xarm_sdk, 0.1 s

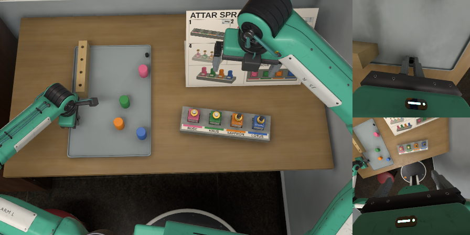R 490 -45 562, 0 1 -100, 0 -100 -1, 110. L 495 458 19, -1 0 -100, -100 -7 1, 13. Base. Camera 101 60 1344, 32 3 -95, 11 -99 0
right.set_servo_cartesian([489.6, -45.1, 561.5, -179.7, -0.2, 0.0])
right.set_gripper_position(850)
left.set_servo_cartesian([495.2, 458.4, 18.7, 179.5, -0.1, -86.2])
left.set_gripper_position(100)
base.move(0.0, 0.0, 0.0)

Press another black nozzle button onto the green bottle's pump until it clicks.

right.set_servo_cartesian([489.7, -45.1, 561.5, -179.6, -0.2, 0.0])
left.set_servo_cartesian([495.1, 458.3, 20.1, 179.5, -0.1, -86.2])
left.set_gripper_position(1)
